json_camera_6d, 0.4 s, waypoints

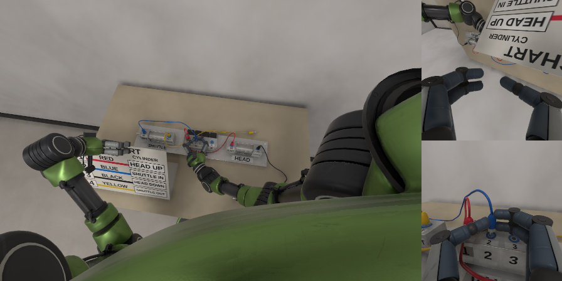R -72 -19 963, -3 -94 35, 99 -7 -9, 5, tips 0 -10 128, 12 11 131, -12 11 131. L -297 17 692, 66 0 75, -74 -16 65, 25, tips 0 22 130, 12 -21 130, -12 -21 130. Base. Head -19 67. Camera 1822, 0 -40 -92
{"right": {"position": [-0.072, -0.019, 0.963], "rotation": [-0.111, -0.341, -0.934, 0.993, -0.069, -0.092], "gripper": 0.005, "thumb": [0.000, -0.010, 0.128], "index": [0.012, 0.011, 0.131], "middle": [-0.012, 0.011, 0.131]}, "left": {"position": [-0.297, 0.017, 0.692], "rotation": [-0.122, 0.987, 0.104, -0.742, -0.161, 0.651], "gripper": 0.025, "thumb": [0.000, 0.022, 0.130], "index": [0.012, -0.021, 0.130], "middle": [-0.012, -0.021, 0.130]}, "base": [0.000, 0.000, 0.000], "head": [-0.329, 1.162]}

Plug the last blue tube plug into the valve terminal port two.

{"right": {"position": [-0.072, -0.014, 0.973], "rotation": [-0.111, -0.348, -0.931, 0.993, -0.070, -0.092], "gripper": 0.000, "thumb": [0.000, -0.001, 0.124], "index": [0.012, 0.000, 0.124], "middle": [-0.012, 0.001, 0.126]}, "left": {"position": [-0.297, 0.017, 0.692], "rotation": [-0.122, 0.987, 0.104, -0.742, -0.161, 0.651], "gripper": 0.026, "thumb": [0.000, 0.022, 0.130], "index": [0.012, -0.020, 0.130], "middle": [-0.012, -0.020, 0.130]}, "base": [0.000, 0.000, 0.001], "head": [-0.329, 1.161]}
